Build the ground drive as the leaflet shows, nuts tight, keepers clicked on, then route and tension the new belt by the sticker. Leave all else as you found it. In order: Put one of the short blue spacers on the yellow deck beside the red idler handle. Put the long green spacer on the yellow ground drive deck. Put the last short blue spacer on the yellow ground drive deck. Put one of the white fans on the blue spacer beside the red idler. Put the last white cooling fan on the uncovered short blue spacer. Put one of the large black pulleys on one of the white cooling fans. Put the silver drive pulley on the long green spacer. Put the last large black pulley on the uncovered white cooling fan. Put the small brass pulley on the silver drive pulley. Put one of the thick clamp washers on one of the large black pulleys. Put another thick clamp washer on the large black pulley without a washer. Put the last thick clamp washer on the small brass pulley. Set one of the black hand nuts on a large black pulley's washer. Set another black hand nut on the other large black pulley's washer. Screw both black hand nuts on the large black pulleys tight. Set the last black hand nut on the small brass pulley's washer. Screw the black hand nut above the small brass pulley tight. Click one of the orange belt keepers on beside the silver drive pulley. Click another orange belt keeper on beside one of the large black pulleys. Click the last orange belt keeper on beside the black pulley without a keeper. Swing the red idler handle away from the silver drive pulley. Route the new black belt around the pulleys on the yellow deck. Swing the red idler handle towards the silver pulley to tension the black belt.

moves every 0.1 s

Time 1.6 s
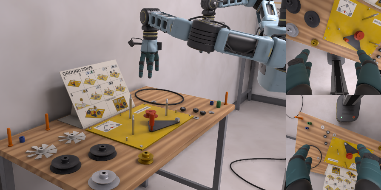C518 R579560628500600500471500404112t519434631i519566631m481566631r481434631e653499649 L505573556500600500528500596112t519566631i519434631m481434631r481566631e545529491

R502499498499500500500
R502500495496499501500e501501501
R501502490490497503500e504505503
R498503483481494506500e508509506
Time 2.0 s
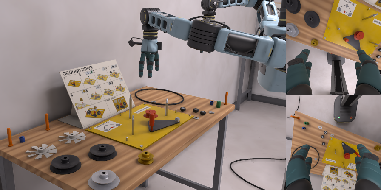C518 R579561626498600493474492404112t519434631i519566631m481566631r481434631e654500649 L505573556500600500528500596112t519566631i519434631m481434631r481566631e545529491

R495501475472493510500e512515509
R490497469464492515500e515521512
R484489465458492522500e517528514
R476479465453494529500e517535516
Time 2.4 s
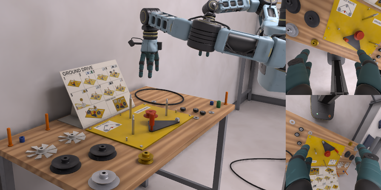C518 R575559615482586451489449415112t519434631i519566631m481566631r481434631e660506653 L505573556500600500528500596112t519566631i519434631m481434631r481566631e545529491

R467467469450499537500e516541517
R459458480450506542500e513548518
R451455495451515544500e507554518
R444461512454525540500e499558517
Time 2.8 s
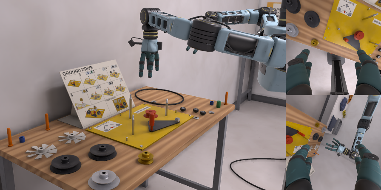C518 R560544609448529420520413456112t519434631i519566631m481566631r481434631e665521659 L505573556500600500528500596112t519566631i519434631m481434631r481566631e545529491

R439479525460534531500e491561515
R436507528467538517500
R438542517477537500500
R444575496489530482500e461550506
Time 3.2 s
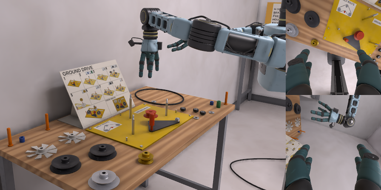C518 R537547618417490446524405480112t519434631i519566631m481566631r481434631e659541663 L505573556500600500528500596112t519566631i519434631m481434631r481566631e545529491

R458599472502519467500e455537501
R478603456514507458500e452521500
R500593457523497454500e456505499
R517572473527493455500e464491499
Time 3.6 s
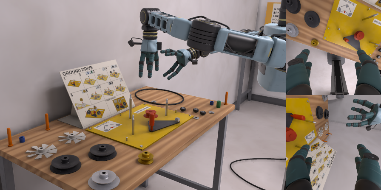C518 R529581607418536456478409466112t519434631i519566631m481566631r481434631e645551664 L505573556500600500528500596112t519566631i519434631m481434631r481566631e545529491

R528550492529492458500e470481499
R535533507529492461500e476478499
R540520517528492463500e480475498 Le500502502
R544511522526493465500e484474498 Le500502502
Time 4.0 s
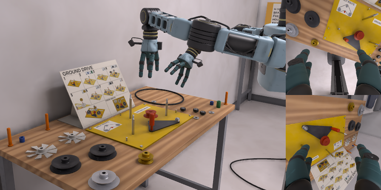C518 R542594610448580469448442438112t519434631i519566631m481566631r481434631e637544664 L505573556500600500528500596112t519566631i519434631m481434631r481566631e545529491

R546502525524493468500e487474497
R545496526522493470500e489475497
R543490525520494473500e491477497
R539488523517495477500e494479497
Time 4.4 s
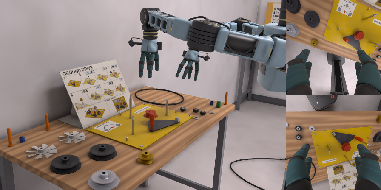C518 R558593619481597488440479423112t519434631i519566631m481566631r481434631e635536663 L505573556500600500528500596112t519566631i519434631m481434631r481566631e545529491

R533487519514496481500e495482497
R526488515510497485500e496485497
R518490511507498489500
R510493506504499493500
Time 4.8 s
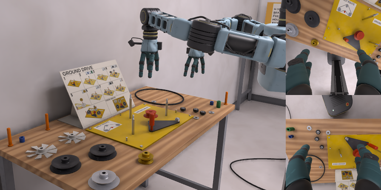C518 R567590624498600499441498419112t519434631i519566631m481566631r481434631e635531663 L505573556500600500528500596112t519566631i519434631m481434631r481566631e545529491

hold
R502498500
R501499499
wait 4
R501499498
hold
hold
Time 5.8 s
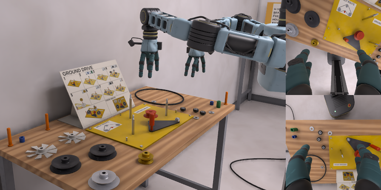C518 R567589625500600500441500419112t519434631i519566631m481566631r481434631e634530662 L505573556500600500528500596112t519566631i519434631m481434631r481566631e545529491

R501499498
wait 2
B501501498
B503505492
B508511482
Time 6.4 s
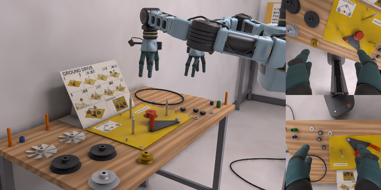C518 R568589625500600499440500420112t519434631i519566631m481566631r481434631e634530662 L505573557500600500529500596112t519566631i519434631m481434631r481566631e544529492

B513517472
B518522462
B523528452
B527533443
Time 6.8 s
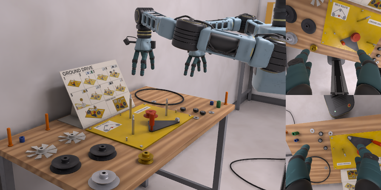C518 R568589626500600500431500427112t519434631i519566631m481566631r481434631e638530656 L498573566500600500540500592112t519566631i519434631m481434631r481566631e530529497

B530536437
B533539431
B536542426
B537544423
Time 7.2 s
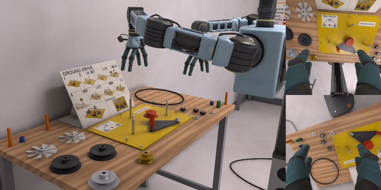C518 R570589629500600500418500443112t519434631i519566631m481566631r481434631e645530643 L489573584500600500558500582112t519566631i519434631m481434631r481566631e506529510

B538544421
B538544421
B538544422
B536543425
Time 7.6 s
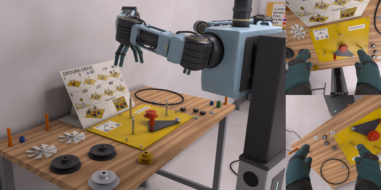C518 R572589631500600500408500461112t519434631i519566631m481566631r481434631e649530627 L483573604500600500574500568112t519566631i519434631m481434631r481566631e482529531

B534540429
B531537434
B528534441
B524530449
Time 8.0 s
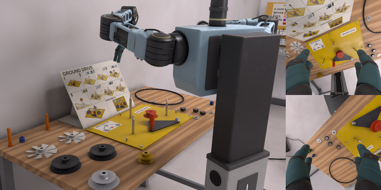C518 R575589633500600500401500484112t519434631i519566631m481566631r481434631e649530614 L482573627500600500587500549112t519566631i519434631m481434631r481566631e466529553

B520524458
B515519467
B510513477
B505507488
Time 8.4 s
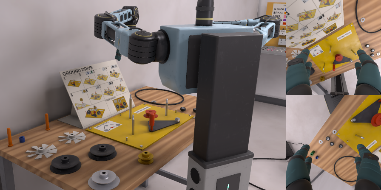C518 R576589634500600500400500494112t519434631i519566631m481566631r481434631e649530606 L484573638500600500592500539112t519566631i519434631m481434631r481566631e460529565

hold
hold
hold
hold
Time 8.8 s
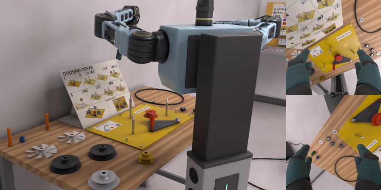C518 R577589633500600500400500495112t519434631i519566631m481566631r481434631e648530606 L485573638500600500592500539112t519566631i519434631m481434631r481566631e460529566

hold
hold
hold
hold
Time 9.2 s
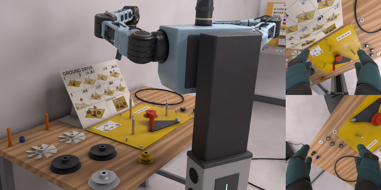C518 R577589634500600500400500495112t519434631i519566631m481566631r481434631e648530606 L484573638500600500592500539112t519566631i519434631m481434631r481566631e460529566

R502502501500504501500t500506500i500494500m500494500r500506500 L496501491t500494500i500506500m500506500r500494500
R504506506499509502500t500512500i500488500m500488500r500512500 L491504484t500488500i500512500m500512500r500488500
R507512513498516503500t500512500i500488500m500488500r500512500 L482509471t500488500i500512500m500512500r500488500
R510517518497523505500t500511500i500489500m500489500r500511500 L476512461t500489500i500511500m500511500r500489500
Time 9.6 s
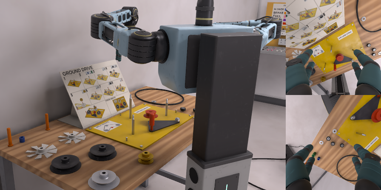C518 R578591636498600499400498504095t519445631i519556632m481556632r481444632e649532606 L482575634500600500592500539096t519555631i519444631m481444631r481556631e454530563

R513522524496531506500t500511500i500489500m500489500r500511500 L471514452t500489500i500511500m500511500r500489500
R516526528496536507500t500511500i500489500m500489500r500511500 L469515447t500489500i500511500m500511500r500489500
R518528531496539508500t500511500i500489500m500489500r500511500 L468516444t500489500i500511500m500511500r500489500
R519529532496540508500t500511500i500489500m500489500r500511500 L467517444t500489500i500511500m500511500r500489500
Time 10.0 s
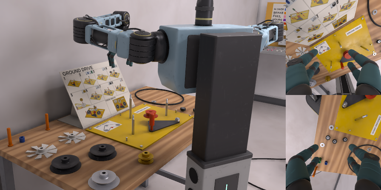C518 R583600645488599496410491542070t519458631i519544632m481544632r481456632e652536604 L471580618500600501592500539070t519542631i519456631m481456631r481544631e440533548

R519529532496541509500t500511500i500489500m500489500r500511500 L467517444t500489500i500511500m500511500r500489500
R519529532496541509500t500512500i500489500m500489500r500511500e502506498 L466517444t500488500i500511500m500511500r500489500
R519529532496541508500t500511500i500489500m500489500r500511500 L467517444t500489500i500512500m500512500r500488500
R519529532496540508500t500506500i500490500m500490500r500510500 L467517444t500494500i500510500m500510500r500489500
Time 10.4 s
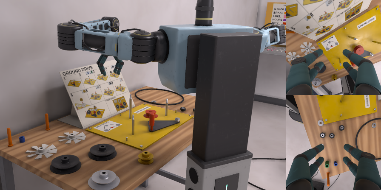C518 R589610656477597498441487580044t519472632i519532632m481532632r481468632e653539603 L460586599500600501592500539044t519528631i519468632m481468632r481532632e430536528

R519530532496540508500t500504499i500494499m500494499r500506499 L467517445t500496500i500506500m500506500r500494500
R519530532496541509500t500505499i500494499m500494499r500506499 L467517445t500495499i500506499m500506499r500494499
R519530533496541508500t500512497i500484495m500484495r500516495 L467517445t500499500i500502500m500502500r500498500
R519529533496541508500t500499500i500499500m500499500r500501500 L467517445
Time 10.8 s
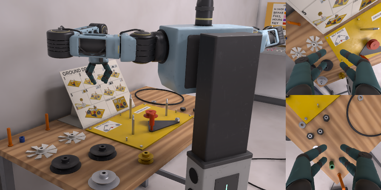C518 R596621668468595506486489598027t519479630i519522630m481522630r481478630e652542604 L448592581500600501592500539031t519523631i519475631m481475631r481524631e427540507

R518529532496541508500t500496501 L467516444
R518529531496540508500 L467517444
R516527529497537508500e487509511 L467516445
R514523525497533507500 L468517445
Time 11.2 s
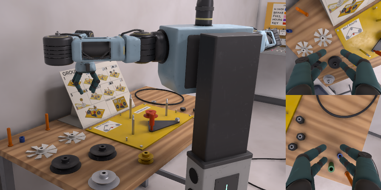C518 R602631679465592516533496594032t519476631i519524631m481524631r481476631e649546607 L436598563500600501592500539033t519525631i519475632m481475632r481525632e431542486

R511517520498525505500 L469516447
R508512514499518503500e492505505 L471515450e523505459
R504507507500510502500 L477512460e520507470
R502503503 L483508471e514506480
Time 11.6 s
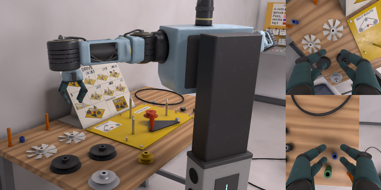C518 R605636684465591523555500584033t519475631i519524631m481524631r481476631e646547609 L426603546500600500592500539033t519525631i519475632m481475632r481524632e439543470

L491505484e507501490
hold
hold
L500499499
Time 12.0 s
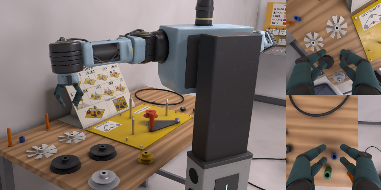C518 R605636685465591524556500583033t519475631i519524631m481524631r481476631e646547609 L423604542500600500592500539033t519525631i519475632m481475632r481524632e440543468

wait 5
L501500499
hold
R501499499
hold
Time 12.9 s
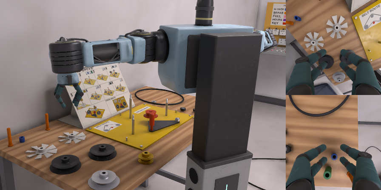C518 R605636685465591524556500583033t519475631i519524631m481524631r481476631e646547609 L424604542500600500592500539033t519525631i519475632m481475632r481524632e440543468

hold
hold
R500505500
R500512500
R500520500 L501499499
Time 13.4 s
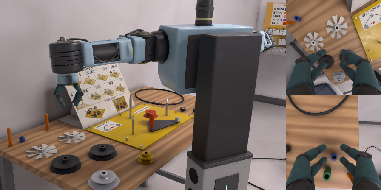C518 R605638685465591524556500583033t519475631i519524631m481524631r481476631e645548610 L424604542500600500592500539033t519525631i519475632m481475632r481524632e440543468

R500525500
R501525500
R501520500
R501512499
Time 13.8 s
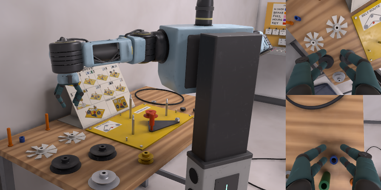C518 R605646685465591523556500583033t519475631i519524631m481524631r481476631e642553611 L424604542500600500592500539033t519525631i519475632m481475632r481524632e441543468

hold
hold
Rt500505500i500495500m500495500r500505500
hold
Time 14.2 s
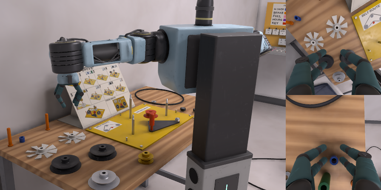C518 R605647685465591524556500583029t519478631i519523631m481523631r481477631e641554611 L424604542500600500592500539033t519525631i519475632m481475632r481524632e441543468

Rt500505500i500495500m500495500r500505500 L500500499
R500500500t500505500i500495500m500495500r500505500
Rt500502500i500498500m500498500r500502500
Rt500510496i500485495m500485495r500515495
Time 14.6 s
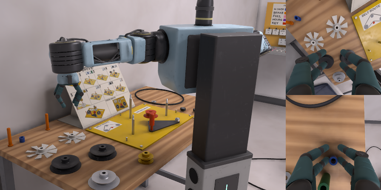C518 R605647685465591524556500583019t519483631i519518631m481518631r481482631e641554611 L424604542500600500592500539033t519525631i519475632m481475632r481524632e441543468

Rt500521490i500469484m500469484r500531484
Rt500529483i500459471m500458470r500542470
Rt500518490i500474481m500462475r500537475
Rt500491505i500513506m500500501r500500501
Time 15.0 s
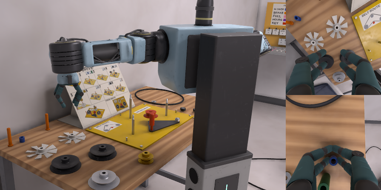C518 R605648685465591524556500583000t519493627i519503625m481515630r481485630e641554611 L424604542500600500592500539033t519525631i519475632m481475632r481524632e441543468

Rt500490505i500514506
Rt500490504r500500501
Rt500495501
Ri500503501r500502500
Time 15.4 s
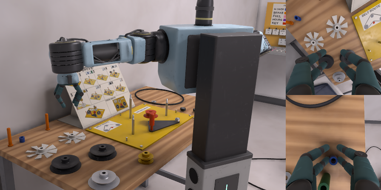C518 R605647685465591524556500583016t519483631i519516631m481518632r481483632e641554611 L424604542500600500592500539033t519525631i519475632m481475632r481524632e441543468

Rm500497500
Rt500501500r500503500
Rm500496499
R499495498i500499500
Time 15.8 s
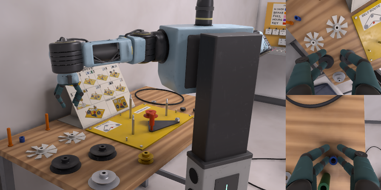C518 R605647685465591524556500583017t519484631i519517631m481517632r481483632e641554611 L424604542500600500592500539033t519525631i519475632m481475632r481524632e441543468

R498487497r500504499
R489480490m500496499
R474478479r500505498
R460477469499500500500m500496498
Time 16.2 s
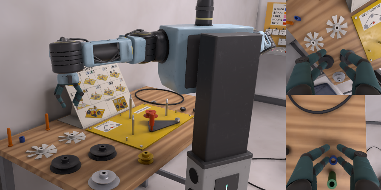C518 R602642683465591524556500583015t519484631i519516631m481517632r481483632e644550610 L424604542500600500592500539033t519525631i519475632m481475632r481524632e441543468

R451477464m500495498r500505498
R448477461r500505498e507490495
R447477460
R448477460
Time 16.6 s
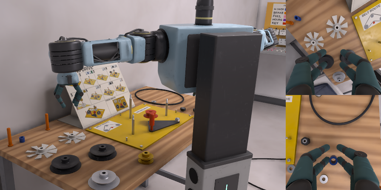C518 R584635670466591523556500583015t519484631i519516631m481517631r481483632e647545609 L423604542500600500592500539033t519525631i519475632m481475632r481524632e440543468

R448477461m500494498r500506498
R447477460500500501500
R447477461e485491512
R447477460e480490513
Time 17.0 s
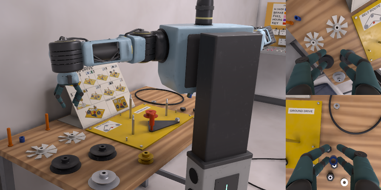C518 R563626656465591524556500583015t519484631i519516631m481517631r481483631e644543611 L424604542500600500592500539033t519525631i519475632m481475632r481524632e440543468

R448477460m500493498r500506497e475490515
R448478460r500507497e471491516
R448478460e465491517
R448479461
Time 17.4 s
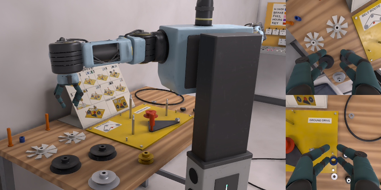C518 R545618643465591524556500583015t519484631i519516631m481517631r481484631e635539616 L423604542500600500592500539033t519525631i519475632m481475632r481524632e441544468

R449480462m500493497
R458489468m500492497r500507498
R473502478
R487509488
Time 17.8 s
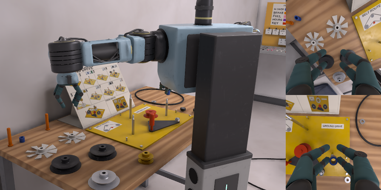C518 R531616633465591524556500583015t519484631i519516631m481516631r481483631e622538621 L423604542500600500592500539033t519525631i519475632m481475632r481524632e440543468

R496508495r500508498
Rm500492497
hold
hold
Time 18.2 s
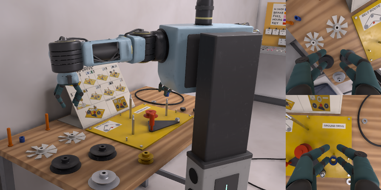C518 R530618633465591523556500583015t519484631i519516631m481516631r481483631e621540621 L423604542500600500592500539033t519525631i519475632m481475632r481524632e441543468

Rm500491497r500509497
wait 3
Rr500510497
R502499500
hold
hold
R502500499
Rm500490498r500510497
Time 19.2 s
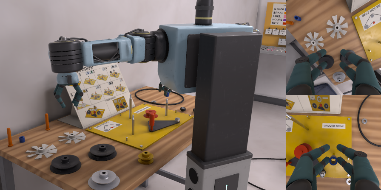C518 R530617633465591523556500583015t519484631i519516631m481516631r481484631e621540621 L423604542500600500592500539033t519525631i519475632m481475632r481524632e441543468

hold
Rm500490497r500511496
hold
hold
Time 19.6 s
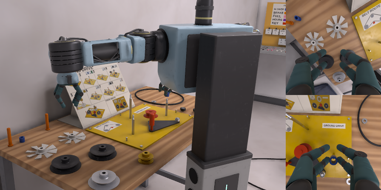C518 R530618633465591523556500583015t519484631i519516631m481516632r481484631e621540621 L423604542500600500592500539033t519525631i519475632m481475632r481524632e441543468

R502506500m500489496e497501501
R502513500e496503501 Le499502501
R503521500
R502526499
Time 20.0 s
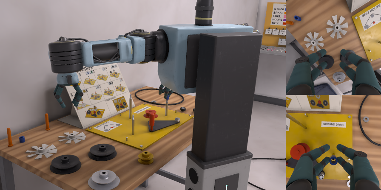C518 R531623633465591523556500583015t519484631i519516631m481516632r481484631e620541622 L423604542500600500592500539033t519525631i519475632m481475632r481524632e441543468

R502530499m500489495r500511496
R501535499
R502541499e488520501
R502544500
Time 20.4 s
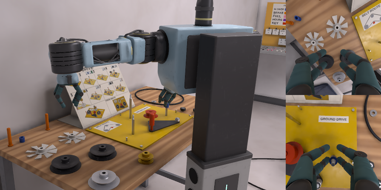C518 R531635633465591523556500583015t519484631i519516631m481516631r481484631e618547622 L423604542500600500592500539033t519525631i519475632m481475632r481524632e441543468

R501540499
R501532499m500488496
R501519499r500512495e499517497
Re500509498
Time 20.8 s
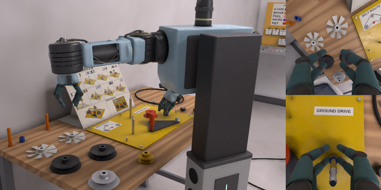C518 R531645633465591523556500583015t519484631i519516631m481516631r481484631e615554622 L423604542500600500592500539033t519525631i519475632m481475632r481524632e441544468

hold
R502500500
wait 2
Rt500493500i500507500m500496496r500504497
Rm500497496r500502497
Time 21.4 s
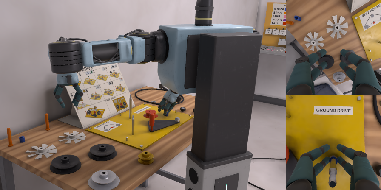C518 R531646633465591523556500583018t519483631i519517631m481516631r481484631e615555621 L423604542500600500592500539033t519525631i519475632m481475632r481524632e441543468

Rm500498497r500501497
Ri500503500m500499498r500501498
Rm500500499r500500499
Rm500502500
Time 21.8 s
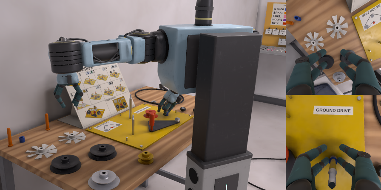C518 R531646633465591523556500583029t519477631i519522631m481517629r481482629e615555621 L423604542500600500592500539033t519525631i519475632m481475632r481524632e441543468

Rm500502501r500499500
Rm500503501r500498501
Rm500504502r500496502
Rm500504502r500496502
